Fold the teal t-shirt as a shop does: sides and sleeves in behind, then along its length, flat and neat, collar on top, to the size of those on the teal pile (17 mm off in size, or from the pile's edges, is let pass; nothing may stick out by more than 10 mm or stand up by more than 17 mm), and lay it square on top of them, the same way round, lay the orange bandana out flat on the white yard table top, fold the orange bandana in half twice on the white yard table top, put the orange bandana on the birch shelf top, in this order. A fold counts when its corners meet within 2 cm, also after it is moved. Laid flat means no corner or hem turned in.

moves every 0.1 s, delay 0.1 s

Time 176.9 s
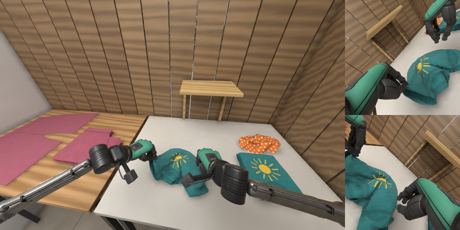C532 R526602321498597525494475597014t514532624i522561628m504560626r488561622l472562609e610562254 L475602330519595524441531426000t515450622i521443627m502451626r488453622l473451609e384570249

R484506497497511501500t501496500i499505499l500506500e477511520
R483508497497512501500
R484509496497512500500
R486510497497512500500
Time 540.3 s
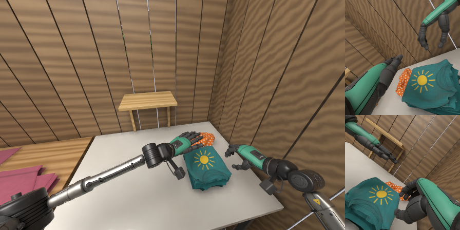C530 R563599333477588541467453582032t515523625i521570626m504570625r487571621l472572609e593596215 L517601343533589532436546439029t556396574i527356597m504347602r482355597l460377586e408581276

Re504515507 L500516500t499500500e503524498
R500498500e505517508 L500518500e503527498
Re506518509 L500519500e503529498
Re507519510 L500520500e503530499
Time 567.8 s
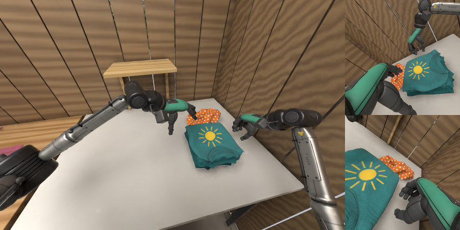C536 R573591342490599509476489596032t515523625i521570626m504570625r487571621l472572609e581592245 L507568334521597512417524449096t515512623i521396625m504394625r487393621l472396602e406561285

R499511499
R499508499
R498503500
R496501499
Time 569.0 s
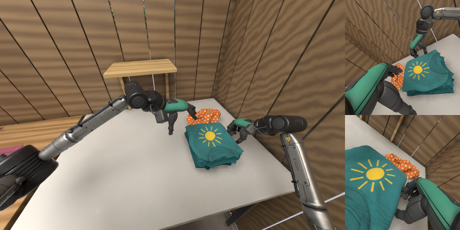C536 R567596341491599508477490597032t515523625i521570626m504570625r487571621l472572609e579594242 L507568334521597512417524449096t515512623i521396625m504394625r487393621l472396602e406561285

R494499499
R496499499
hold
hold
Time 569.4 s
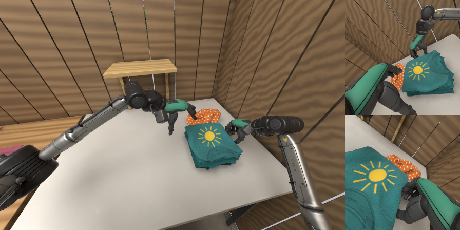C536 R565596340491599508477490597032t515523625i521570626m504570625r487571621l472572609e578594242 L507568334521597512417524449096t515512623i521396625m504394625r487393621l472396602e406561285

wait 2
R501500500
R504500501501499501500
R507500501502499501500
R509499501503499501500
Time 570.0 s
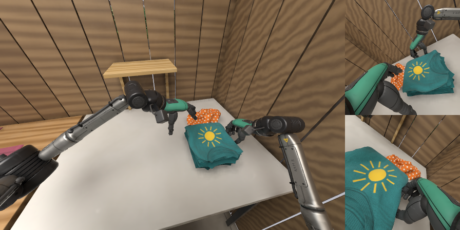C536 R566596341490599509476489596032t515523625i521570626m504570625r487571621l472572609e578594242 L507568334521597512417524449096t515512623i521396625m504394625r487393621l472396602e406561285

R509499501503499500500
R509498501504498501500
R508496500504498501500
R506493499504498501500
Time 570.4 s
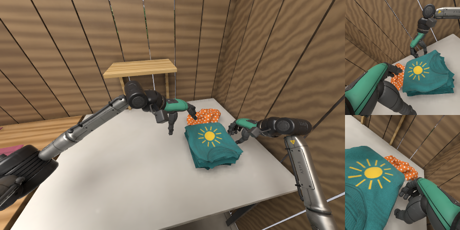C536 R569595341489598514474484595032t515523625i521570626m504570625r487571621l472572609e579595240 L507568334521597512417524449096t515512623i521396625m504394625r487393621l472396602e406561285

R504486499504498501500
R503480498505498501500
R502476497505498501500
R502476495504498501500
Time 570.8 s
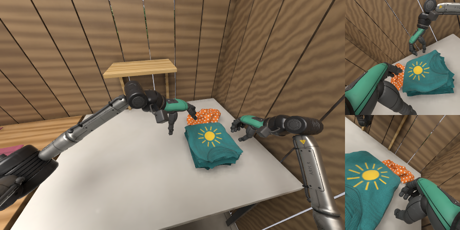C536 R571589341487597520472478593032t515523625i521570626m504570625r487571621l472572609e580594240 L507568334521597512417524449096t515512623i521396625m504394625r487393621l472396602e406561285

R501477493504498501500
R500479491504498501500
R498479488505498502500
R496480485505498502500
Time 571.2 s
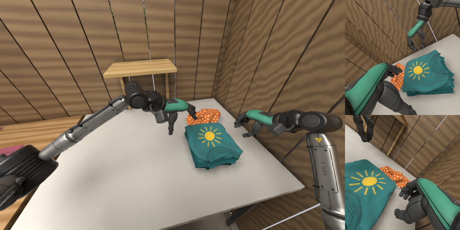C536 R571580338485596525470472591032t515523625i521570626m504570625r487571621l472572609e582594240 L507568334521597512417524449096t515512623i521396625m504394625r487393621l472396602e406561285

R495481482504498501500
R494481481503498501500
R494483482503498501500
R495486484503499501500
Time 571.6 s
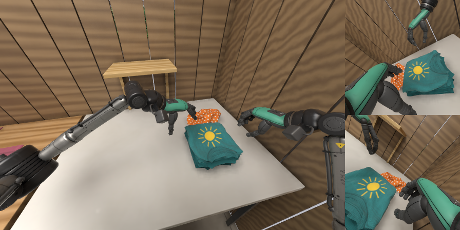C536 R569572331483594530468466588032t515523625i521570626m504570625r487571621l472572609e582595237 L507568334521597512417524449096t515512623i521396625m504394625r487393621l472396602e406561285

R495489487502499501500
R497492491
R498496495
R499499498500500500500
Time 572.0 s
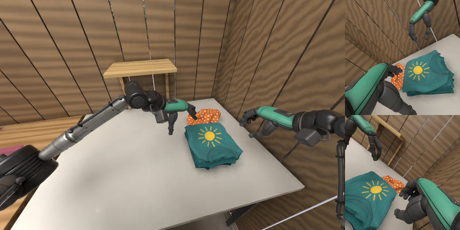C536 R567568327482593532467463587032t515523625i521570626m504570625r487571621l472572609e582595236 L507568334521597512417524449096t515512623i521396625m504394625r487393621l472396602e406561285

hold
R500500500
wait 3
L498501499500500501500
L496503497500501501500
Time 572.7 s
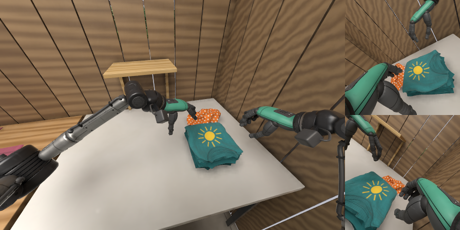C536 R567568326482593532467463587032t515523625i521570626m504570625r487571621l472572609e582595235 L507568334521597512417524449096t515512623i521396625m504394625r487393621l472396602e406561285

L494505496499502501500
L493507495499503502500
L491508494499504503500
L490510493499504503500
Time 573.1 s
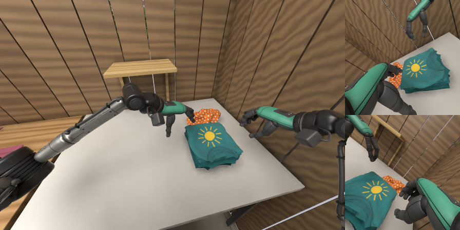C536 R567568326482593532467463587032t515523625i521570626m504570625r487571621l472572609e582595235 L505571333519598511415522452096t515512623i521396625m504394625r487393621l472396602e404561284

L489511493499505503500
L489513492499505503500
L489514492498506504500
L489516492498506504500
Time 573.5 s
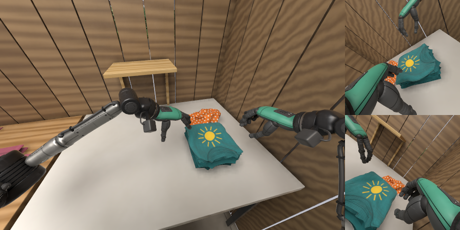C536 R567568326482593532467463587032t515523625i521570626m504570625r487571621l472572609e582595235 L500576329515598509411518457096t515512623i521396625m504394625r487393621l472396602e401561281

L491517493498507504500
L494517493498507505500
L496517494498507505500
L498518494498507505500
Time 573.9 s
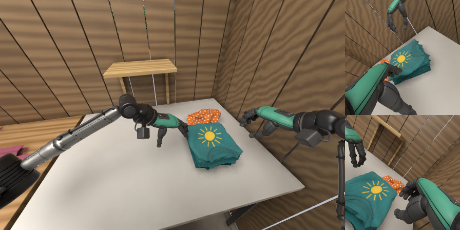C536 R567568326482593532467463587032t515523625i521570626m504570625r487571621l472572609e582595235 L497583327509599505407510465096t515512623i521396625m504394625r487393621l472396602e399561279

L499519495498506504500
L499519496498506504500
L500518497498507504500
L500516497498507504500
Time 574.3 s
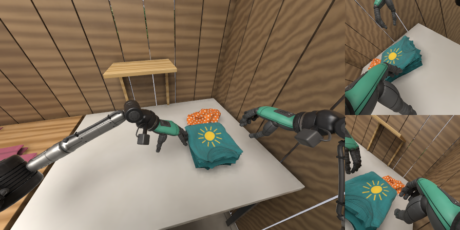C536 R567568326482593532467463587032t515523625i521570626m504570625r487571621l472572609e582595235 L496590325504600501404504474096t515512623i521396625m504394625r487393621l472396602e400563279

L501513498499505503500
L502510500500502502500
L504507501
L505505501
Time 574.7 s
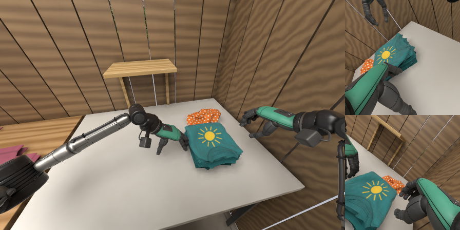C536 R567568326482593532467463587032t515523625i521570626m504570625r487571621l472572609e582595235 L497596324500600500402500480096t515512623i521396625m504394625r487393621l472396602e402564280

L505503501
L506501501
L507499501
L507499501
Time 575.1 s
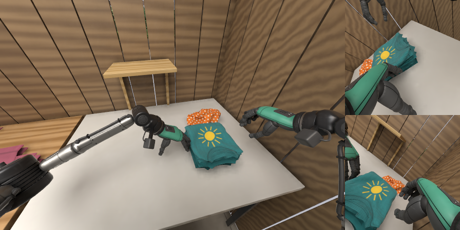C536 R567568326482593532467463587032t515523625i521570626m504570625r487571621l472572609e582595235 L499597325500600500402500479096t515512623i521396625m504394625r487393621l472396602e404565280

L506499501
L506500501
L507500501
L506500501
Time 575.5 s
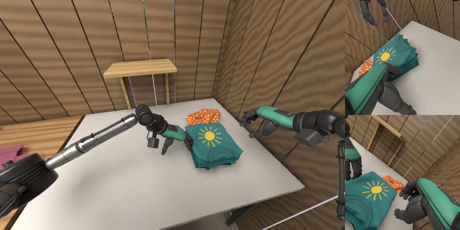C536 R567568326482593532467463587032t515523625i521570626m504570625r487571621l472572609e582595235 L502597325500600500402500480096t515512623i521396625m504394625r487393621l472396602e406566282

L505499501
L504499501
L504499501
L503500500m500499500
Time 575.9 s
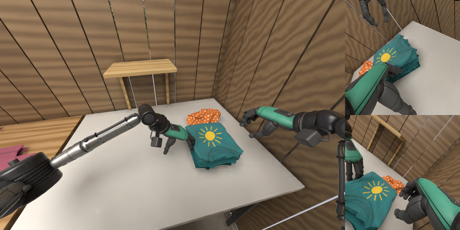C536 R567568326482593532467463587032t515523625i521570626m504570625r487571621l472572609e582595235 L504597326500600500402500479096t515512623i521396625m504394625r487393621l472396602e408566283

L502500500
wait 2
Lm500498500
hold
L499500499
L497500499500499499500
L494500499500498499500
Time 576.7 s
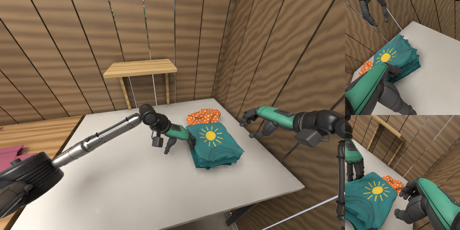C536 R567568326482593532467463587032t515523625i521570626m504570625r487571621l472572609e582595235 L504597326500600500402500479096t515512623i521396625m504394626r487393621l472396602e408566283

L492499498501497498500e488496494
L491499498501495497500m500501500
L490499498501494497500
L490497498501494497500
